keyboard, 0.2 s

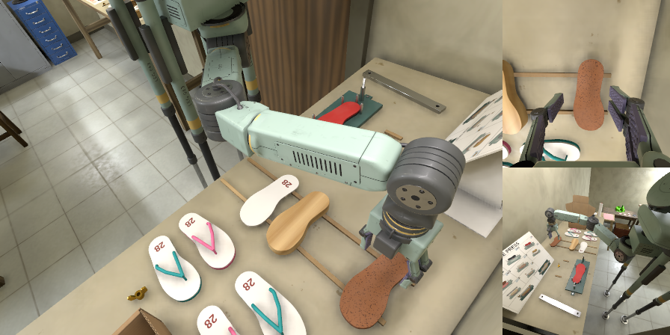R 157 548 218, 0 100 1, 67 0 -75, 76. Base. Camera 632, -13 76 64, 99 17 0

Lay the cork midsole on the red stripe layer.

> f2 s3
